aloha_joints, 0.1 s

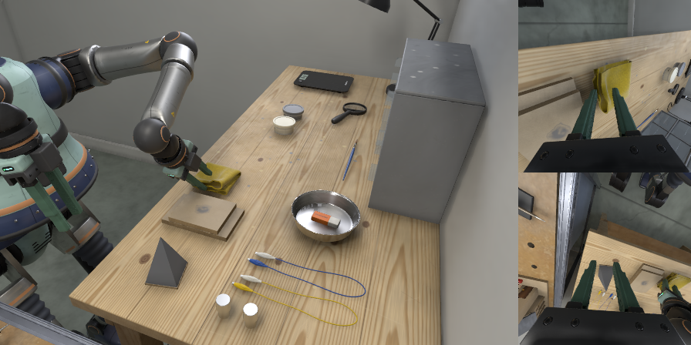R joints 134 48 -108 126 -69 79 -121, 362 -156 1029, 24 8 -97, -26 97 1, 31. L joints 106 14 -110 95 88 -106 74, 448 159 919, 13 58 -80, 0 81 59, 28. Torso joints 283. Camera 831 -493 1461, -28 77 -57, 93 36 2
[1.843, 0.250, -1.924, 1.658, 1.533, -1.847, 1.285, 0.35, 2.345, 0.843, -1.880, 2.197, -1.205, 1.381, -2.116, 0.39, 0.283]

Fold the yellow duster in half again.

[1.918, 0.263, -1.929, 1.655, 1.616, -1.770, 1.261, 0.39, 2.345, 0.841, -1.880, 2.196, -1.204, 1.381, -2.115, 0.39, 0.283]
